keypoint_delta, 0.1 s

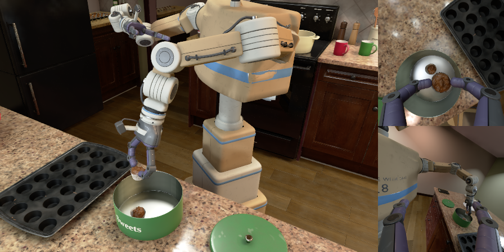R -136 255 1126, 67 7 -74, -70 -30 -66, 126, tips 0 -74 146, 0 74 147. L -134 489 617, -29 94 -18, -53 0 85, 33, tips 0 25 130, 0 -24 130. Camera 616, 0 49 87, 100 0 0

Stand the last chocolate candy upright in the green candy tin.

R500500500500500500500500500 L532512485509500485496500511t500496498i500504499
